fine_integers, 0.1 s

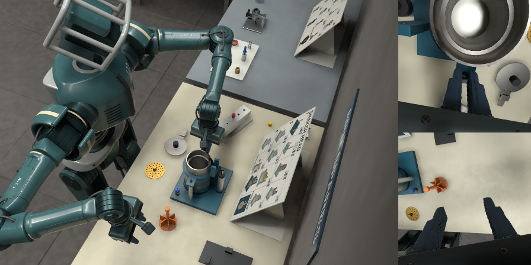R 360 -357 1169, 15 22 -96, 13 -97 -20, 53. L 394 89 1006, -1 -1 -100, -100 4 1, 9. Base. Camera 680 -784 2294, -21 57 -79, 92 38 3
36031,-35709,116925,-29144,-1645,-2400,5309,39364,8853,100615,21746,-22526,-29,904,0,0,0

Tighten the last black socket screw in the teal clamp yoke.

36043,-35709,116923,-29143,-1644,-2401,5309,39394,8831,100639,21092,-23141,-32,0,4,-3,-1
